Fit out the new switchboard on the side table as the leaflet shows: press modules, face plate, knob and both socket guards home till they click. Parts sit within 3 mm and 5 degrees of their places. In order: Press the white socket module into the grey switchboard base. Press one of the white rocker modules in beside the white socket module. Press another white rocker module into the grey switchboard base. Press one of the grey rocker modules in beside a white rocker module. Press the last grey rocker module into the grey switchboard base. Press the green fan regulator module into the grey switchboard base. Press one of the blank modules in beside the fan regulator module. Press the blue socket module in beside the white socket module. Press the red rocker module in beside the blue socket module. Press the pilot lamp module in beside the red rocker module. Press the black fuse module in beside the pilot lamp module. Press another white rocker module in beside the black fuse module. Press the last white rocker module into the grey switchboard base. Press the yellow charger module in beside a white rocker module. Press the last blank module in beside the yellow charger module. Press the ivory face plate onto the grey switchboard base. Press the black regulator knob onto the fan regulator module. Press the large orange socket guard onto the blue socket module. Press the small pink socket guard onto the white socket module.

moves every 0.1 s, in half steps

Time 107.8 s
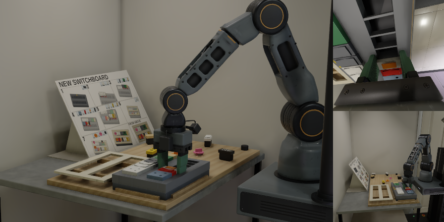C510 R508607621500600500587500450048e570500630

R500520500
R500526500
R500528500
R500530500
R502528500
R502516500
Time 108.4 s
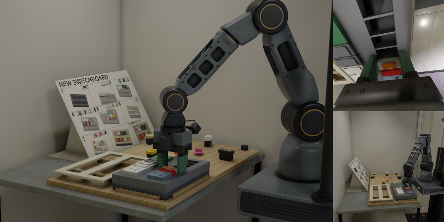C510 R508607621500600500587500450048e570500630

R502504500
R502500500
R502498500
hold
hold
R502498500500500500515
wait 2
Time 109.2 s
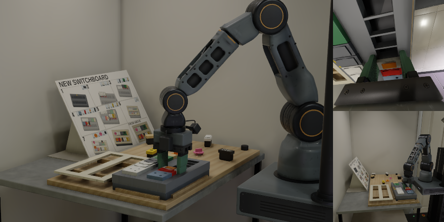C510 R508607621500600501587500450048e570500630

hold
hold
hold
R498496500
R500490500
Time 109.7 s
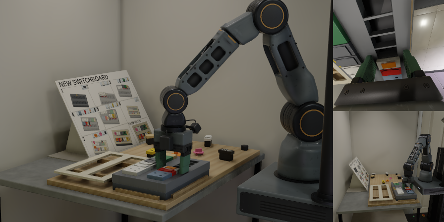C510 R508607621500600500587500450063e571500630

R502478504
R505466507
R512466519
R522478536
R535488556
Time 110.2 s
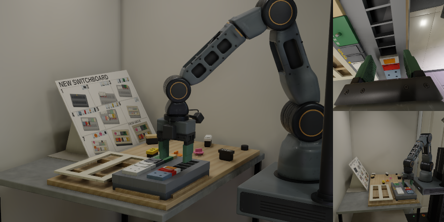C510 R510600624500600500587500450063e577497632

R547494577
R557498592
R562502597500502500500
R564502601
R562500601
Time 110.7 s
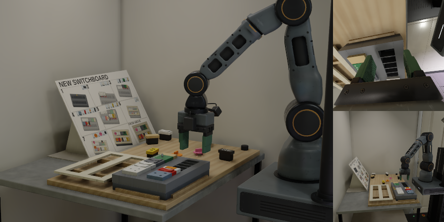C510 R527599649500600499586500449063e591494637

R562500601
R564502601
R565500603
R565500603
R559502594
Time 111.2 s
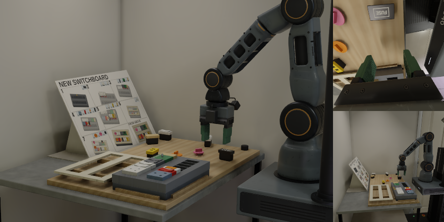C510 R545599677500600499586500449063e596493639

R550506581
R540514566504502500500
R527524545
R515524526502500498500
R505520511
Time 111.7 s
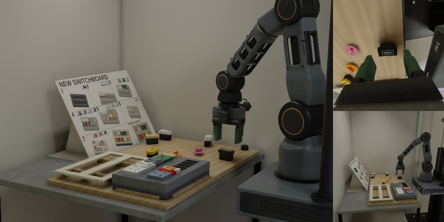C510 R555603692500600500586500449063e593494645

R500512504
hold
hold
R500502500500506500500
R502504502500512500500
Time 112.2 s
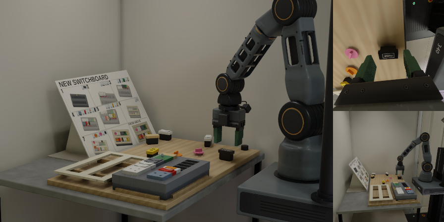C510 R555605692500600500585500447063e592494646

R502510502500514500500
R502516502500514500500
R500522502
R500526502
R500524500
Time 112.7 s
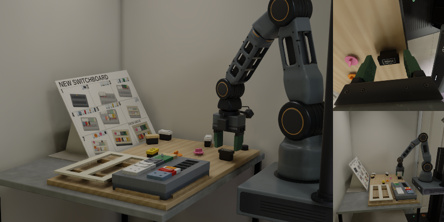C510 R555610693500600500580500440063e590495650

R500518500
R500510500
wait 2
R500500500500500500460
R500500500500500500460
R500500500500500500460
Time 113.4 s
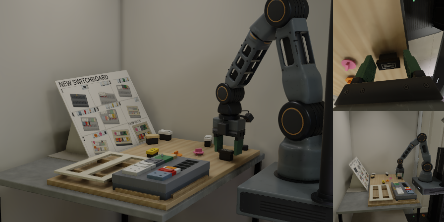C510 R555612693500600500580500440063e588496651

hold
R500500500500500500460
R500500500500500500490
R500498500500500500490
R500488500500500500490
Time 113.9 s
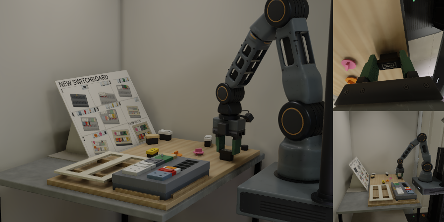C510 R555612693500600500580500440048e588496651

R500474500
R500452498
R495436495
R485434478
R475444459500498500500
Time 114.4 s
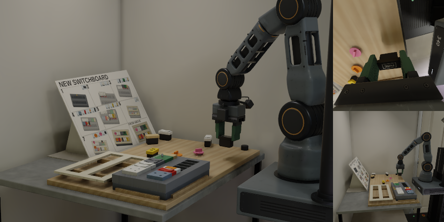C510 R554599691500600500580500440048e596493642

R458466434500496500500
R446486414498494500500
R436496399498494500500
R433500391498494500500
R430502387498494500500
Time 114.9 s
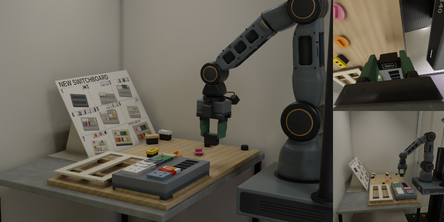C510 R538594667501600501583500444048e599493636

R428502388498494500500
R429500390496494502500
R431502391496496502500
R435502397498496500500
R443504406498494500500
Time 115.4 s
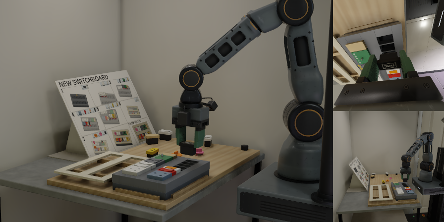C510 R521594641500600501585500448048e588494635

R455508427
R468512451498498500500
R483514474
R493512491
R498506498
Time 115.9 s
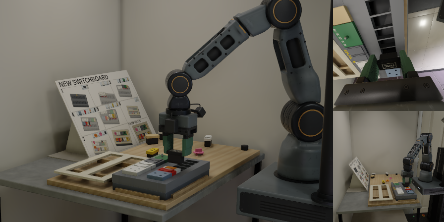C510 R512596626500600500587500450048e580496633

hold
hold
hold
R500506500
R500512502
R500516502
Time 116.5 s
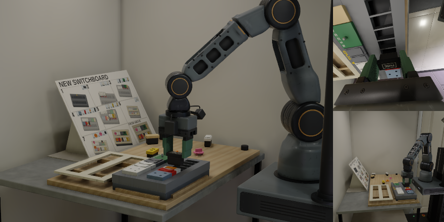C510 R511598626500600500587500450048e579496633

R500518502
R500516500
R500516500
R500518500
R500518500
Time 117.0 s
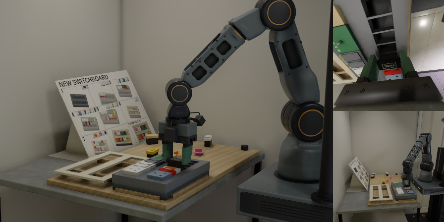C510 R512603626500600500587500450048e576497632

R500516500
R500518500
R500516500
R500512500
R500514500
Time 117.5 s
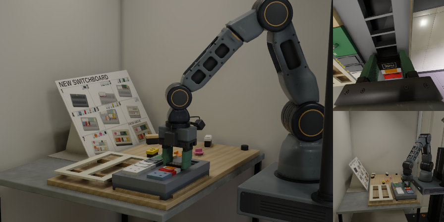C510 R511605626500600500587500450048e574498632

R500516500
R500518500
R500518500
R500518500
R500520500
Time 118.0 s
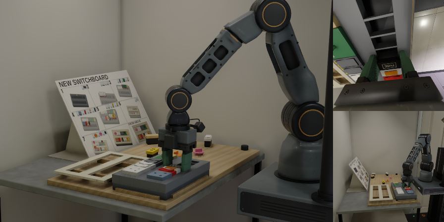C510 R511607626500600500587500450048e572499632

R500524500
R500528500500500500500
hold
R502526500
R502516500
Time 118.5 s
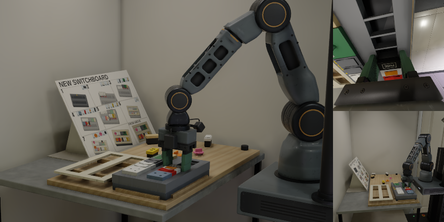C510 R511607626500600500587500450048e572499632

R502504500
R502500500
R502498500
hold
hold
R502498500500500500515
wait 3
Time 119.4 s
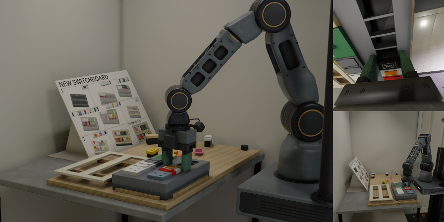C510 R511607626500600500587500450048e573499632

hold
hold
hold
hold
R500494500
R500488500
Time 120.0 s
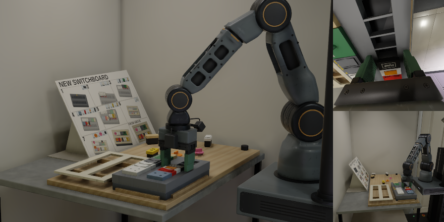C510 R512606626500600500587500450063e573498632

R500478504500498500500
R501466510500496500500
R505466526500488500500
R511478545500476500500
R516490571500464500500
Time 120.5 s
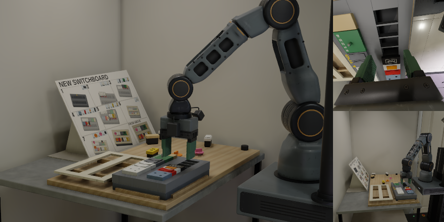C510 R513599632500600500591500459063e579496634

R521496594500454500500
R527500608500448500500
R528500616500444500500
R528500620502444500500
R528500622502444500500
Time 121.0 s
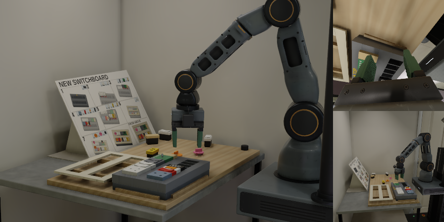C510 R520599661500600499600500507063e583495641

R528500620502444500500
R528502620502444500500
R528502622502444500500
R530500619502444500500
R530500621502444500500
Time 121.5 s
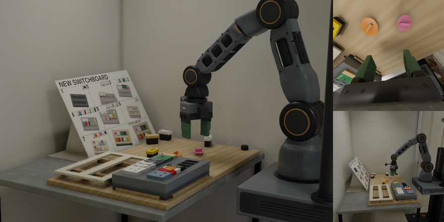C510 R529599694500600499582501558063e581497651

R528500620504446500500
R528500620504444500500
R528500622502444500500
R528502614502448500500
R524506598502452500500
